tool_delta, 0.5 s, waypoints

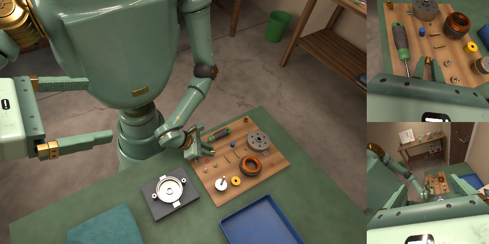R -146 285 226, 79 41 46, 49 3 -87, 110. L 108 795 418, 77 64 3, 4 1 -100, 18. Base. Camera 820, 0 82 57, 100 0 0

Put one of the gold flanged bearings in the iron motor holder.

R500500500 L524500480500489500482 B500500500
